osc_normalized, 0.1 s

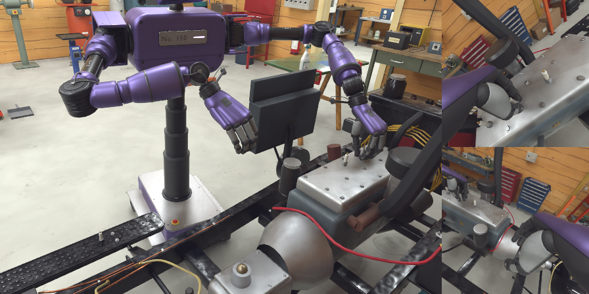R 713 34 1019, -6 31 -95, 96 27 3, 66, tips 26 36 218, 37 128 220, 7 128 219, -22 129 212, -48 132 191. L 859 641 894, 0 -1 -100, -99 -13 0, 9, tips 27 -65 218, 37 -97 220, 6 -102 220, -22 -95 212, -48 -98 191. Camera 1799 -674 1677, -77 43 -47, 46 88 5

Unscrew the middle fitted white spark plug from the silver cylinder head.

[0.000, 0.000, 0.000, 0.000, 0.000, 0.000, 0.21, 0.000, 0.000, 0.000, 0.000, 0.000, 0.000, 0.000, 0.000, 0.000, 0.000, 0.000, 0.000, 0.000, 0.000, 0.000, 0.002, -0.002, 0.001, -0.005, 0.009, 0.173, 1.00, 0.000, 0.000, 0.000, 0.000, 0.000, 0.000, 0.000, 0.000, 0.000, 0.000, 0.000, 0.000, 0.000, 0.000, 0.000]
